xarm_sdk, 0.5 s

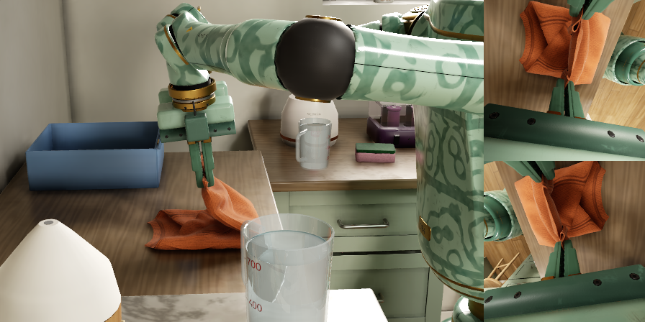R 525 -68 114, -11 7 -99, 99 1 -11, 4. L 521 37 113, -11 -7 -99, -99 0 11, 4. Base. Camera 522 1036 460, -6 -95 -31, -100 6 0
right.set_servo_cartesian([524.7, -68.0, 114.1, -173.8, -4.2, 90.4])
right.set_gripper_position(28)
left.set_servo_cartesian([520.9, 36.8, 113.2, 173.8, -4.2, -89.5])
left.set_gripper_position(29)
base.move(0.0, 0.0, 0.0)

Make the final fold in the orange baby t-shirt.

right.set_servo_cartesian([551.1, -67.0, 85.4, -171.6, -4.4, 90.3])
right.set_gripper_position(0)
left.set_servo_cartesian([547.1, 37.5, 83.9, 171.6, -4.1, -89.4])
left.set_gripper_position(0)
